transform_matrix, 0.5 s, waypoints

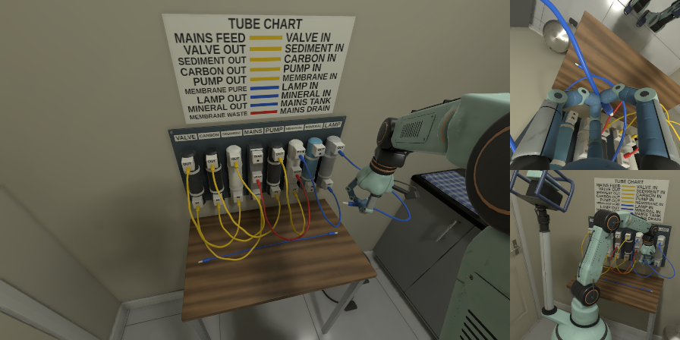R 431 -196 1101, 6 0 -100, -10 100 -1, 0, tips 0 1 131, 11 10 131, -8 5 131. Base. Head -8 36. Camera 59 198 1547, 80 -11 -59, -14 -99 0
matrix: -0.993 -0.100 0.060 0.431 -0.100 0.995 0.001 -0.196 -0.059 -0.005 -0.998 1.101; gripper: 0.000; thumb: 0.000 0.001 0.131; index: 0.011 0.010 0.131; middle: -0.008 0.005 0.131
base: 0.000 0.000 0.000
head: -0.142 0.628

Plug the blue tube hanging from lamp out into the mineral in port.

matrix: -0.858 0.487 0.162 0.529 0.498 0.867 0.031 -0.175 -0.126 0.107 -0.986 1.021; gripper: 0.032; thumb: 0.000 0.025 0.103; index: -0.020 -0.011 0.091; middle: 0.022 -0.012 0.091
head: -0.140 0.629
